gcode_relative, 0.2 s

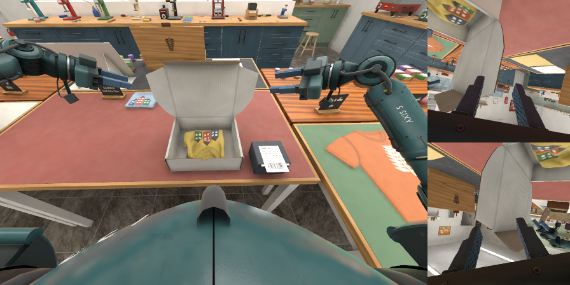R 550 -200 288, 52 78 -36, -84 39 -37, 51. L 582 302 273, 45 -74 -50, 86 51 1, 43. Base. Head 0 49. Camera 107 0 502, 66 0 -75, 0 -100 0

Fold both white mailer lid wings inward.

T1 G91 G1 X10.4 Y-8.0 Z-3.4 A1.3 B6.8 C-1.2 S48.7
